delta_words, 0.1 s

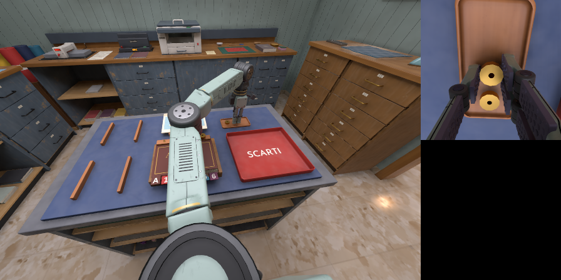R 139 462 629, 0 100 0, 20 0 -98, 24. Base. Camera 1350, 0 71 71, 100 0 0

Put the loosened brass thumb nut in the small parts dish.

R down 9 cw 2 close 9 B500500500
